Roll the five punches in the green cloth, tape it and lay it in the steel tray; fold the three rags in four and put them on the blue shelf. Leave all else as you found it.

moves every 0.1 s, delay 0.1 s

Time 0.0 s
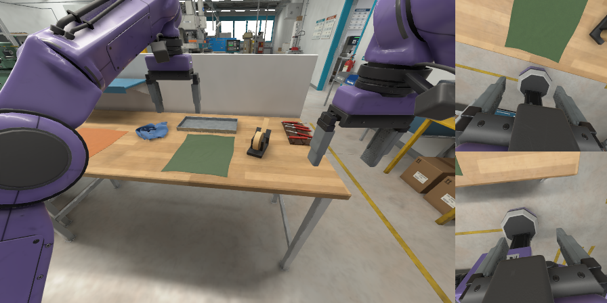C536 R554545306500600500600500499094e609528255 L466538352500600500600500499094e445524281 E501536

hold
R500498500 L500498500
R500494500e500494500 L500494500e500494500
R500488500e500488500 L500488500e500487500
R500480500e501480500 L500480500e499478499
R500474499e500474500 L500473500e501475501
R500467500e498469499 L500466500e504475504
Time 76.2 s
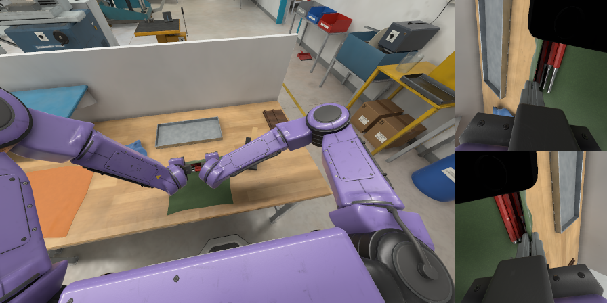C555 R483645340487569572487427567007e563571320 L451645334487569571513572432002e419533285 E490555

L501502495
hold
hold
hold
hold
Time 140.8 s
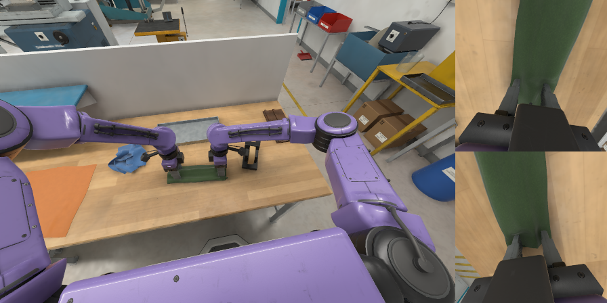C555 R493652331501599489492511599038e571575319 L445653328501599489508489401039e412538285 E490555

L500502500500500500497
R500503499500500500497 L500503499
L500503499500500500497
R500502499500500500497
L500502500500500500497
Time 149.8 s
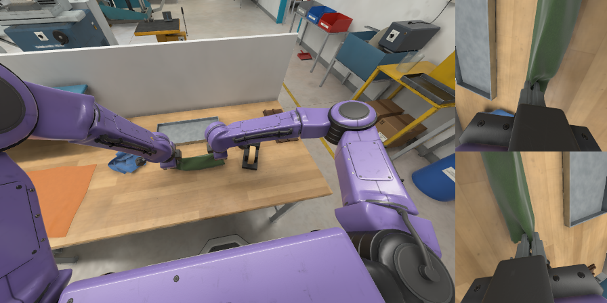C555 R490640346494593536483464592008e574567319 L443643338493593536516536408004e440519277 E490555

L500499504502499500500e508502499
Le505501499
L499499501
R500499500
hold
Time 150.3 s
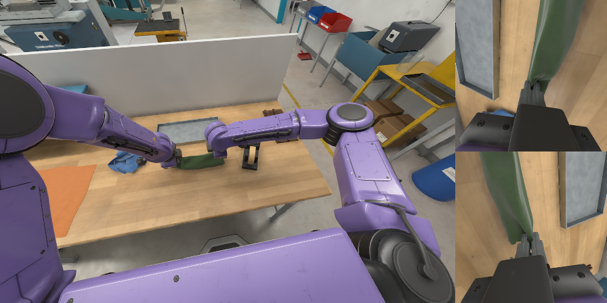C555 R490639348494593537483463591008e574568319 L443643339493593537517538409004e442519277 E490555

hold
hold
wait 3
R500500500
R500502501497500500500
R499504501494500499500
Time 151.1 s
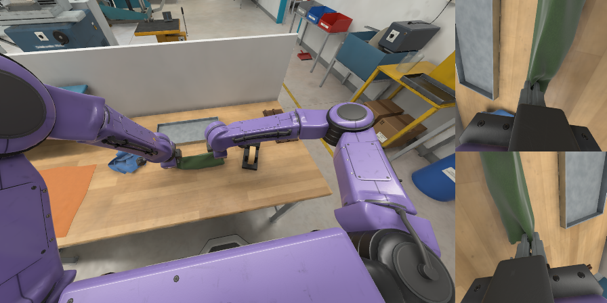C555 R490639348494593536483463591008e574568319 L443643339493593537517538409004e442519277 E490555

R498507502489500498500
R498510503485500498500
R498513502482500498500 L500499500
R498514502482500497500
R498514500483500497500
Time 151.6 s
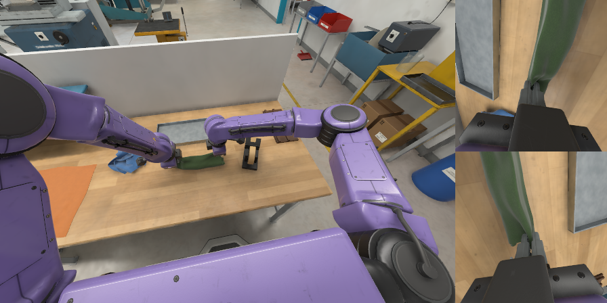C555 R489644349497599516482484597008e570570319 L443643339493593537517538409004e442519277 E490555

R499514498484500497500
R499512497487500498500
R499509498490500499500
hold
R500503499
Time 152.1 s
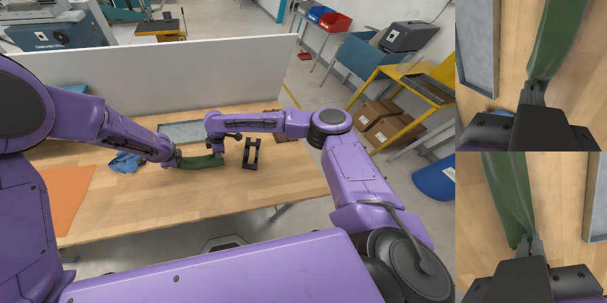C555 R489648348499600501482499598008e566573320 L443643339493593537517538409004e442519277 E490555

hold
hold
hold
R500500500500500500514
hold
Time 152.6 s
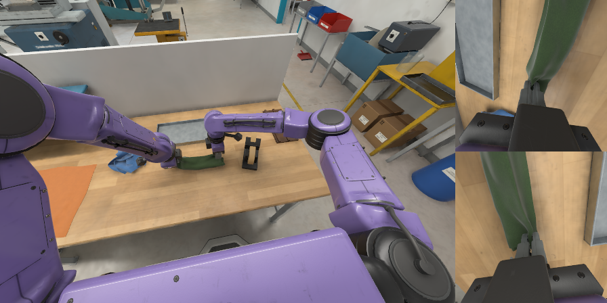C555 R489648348499600501482499598016e566573320 L443643339493593537517538409004e442519277 E490555

hold
hold
hold
hold
R500497500
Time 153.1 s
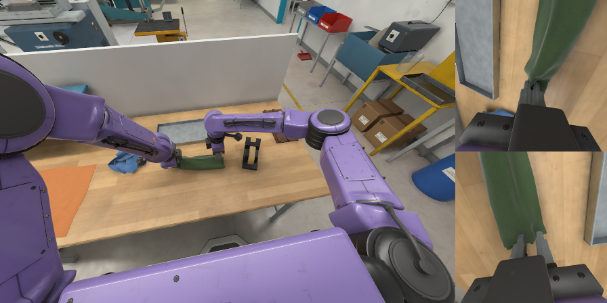C555 R489648348499600500481499598022e566573320 L443643339493593537517538409004e442519277 E490555

R500493500500500499500
R501489499e501497500
R501486497499500499500
R503488492496500499500
R504491488494500499500
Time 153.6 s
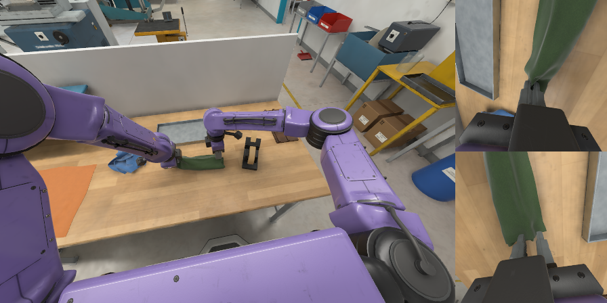C555 R489645347500600499482501598022e566572320 L443643339493593537517538409004e442519277 E490555

R505495487494500499500
R504497489495500499500
R502499492
hold
hold
